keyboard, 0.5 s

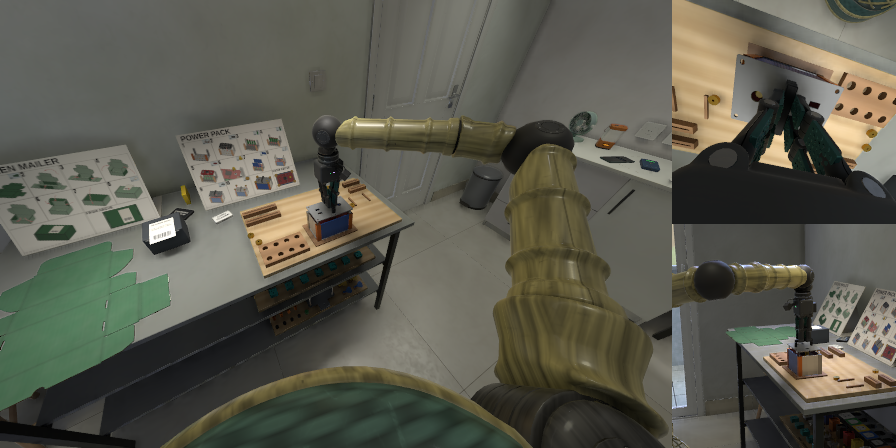R -24 462 635, 0 100 0, -88 0 -48, 12. Camera 618, 0 67 74, 100 0 0

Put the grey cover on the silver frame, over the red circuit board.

> f7 x12
